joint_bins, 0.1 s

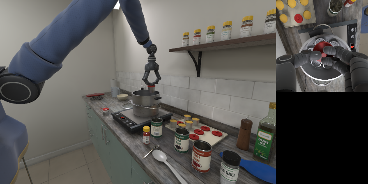R joints 21 138 -54 97 -60 40 -11, 252 -948 311, -1 0 -100, 4 100 0, 1, tips 0 -13 157, 15 13 160, -15 8 159. Torso joints 701. Base. Camera -575 -478 468, 90 -38 -22, -40 -92 -3

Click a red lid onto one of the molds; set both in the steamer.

120 126 136 126 129 131 121 0 128 128 128 128 128 128 128 128 128 128 128 128 128
